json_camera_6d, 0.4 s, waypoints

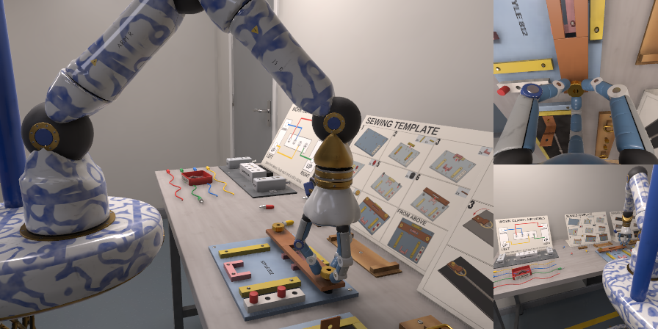R 140 177 610, 0 97 22, 96 6 -27, 22, tips 0 -18 146, 15 10 146, -17 11 146. Base. Camera 360, 0 -97 -22
{"arm": {"position": [0.140, 0.177, 0.610], "rotation": [0.277, -0.217, 0.936, 0.961, 0.058, -0.271], "gripper": 0.022, "thumb": [0.000, -0.018, 0.146], "index": [0.015, 0.010, 0.146], "middle": [-0.017, 0.011, 0.146]}, "base": [0.000, 0.000, 0.000]}

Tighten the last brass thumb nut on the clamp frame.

{"arm": {"position": [0.138, 0.177, 0.609], "rotation": [0.941, -0.074, 0.329, 0.337, 0.204, -0.919], "gripper": 0.007, "thumb": [0.000, -0.008, 0.141], "index": [0.002, 0.000, 0.139], "middle": [-0.003, -0.001, 0.138]}, "base": [0.000, 0.000, 0.000]}
